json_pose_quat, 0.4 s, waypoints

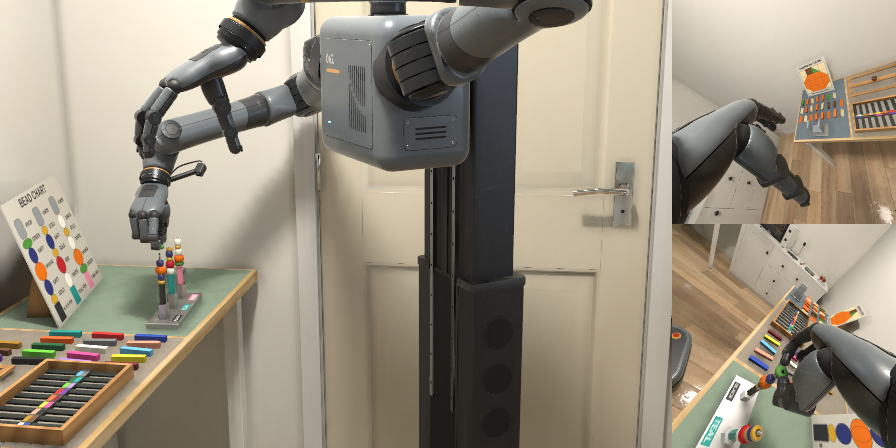R 399 -384 164, 2 6 -100, 53 84 6, 7, tips 17 29 107, 25 60 109, 6 45 65, -13 42 58. L 464 274 471, 6 -1 -100, -100 0 -6, 96, tips 17 13 122, 29 -106 123, 6 -107 125, -18 -107 121. Base. Camera 723 1416 639, -36 -90 -23, -93 38 -2
{"right": {"position": [0.399, -0.384, 0.164], "rotation": [0.001, -0.277, -0.960, -0.032], "gripper": 0.007, "thumb": [0.017, 0.029, 0.107], "index": [0.025, 0.060, 0.109], "middle": [0.006, 0.045, 0.065], "ring": [-0.013, 0.042, 0.058]}, "left": {"position": [0.464, 0.274, 0.471], "rotation": [0.017, -0.706, 0.707, -0.026], "gripper": 0.096, "thumb": [0.017, 0.013, 0.122], "index": [0.029, -0.106, 0.123], "middle": [0.006, -0.107, 0.125], "ring": [-0.018, -0.107, 0.121]}, "base": [0.000, 0.000, 0.000]}

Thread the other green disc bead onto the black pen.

{"right": {"position": [0.401, -0.383, 0.152], "rotation": [-0.002, -0.276, -0.961, -0.033], "gripper": 0.000, "thumb": [0.018, 0.032, 0.106], "index": [0.025, 0.057, 0.108], "middle": [0.006, 0.044, 0.065]}, "left": {"position": [0.464, 0.273, 0.471], "rotation": [0.019, -0.706, 0.708, -0.024]}, "base": [0.000, 0.000, -0.001]}
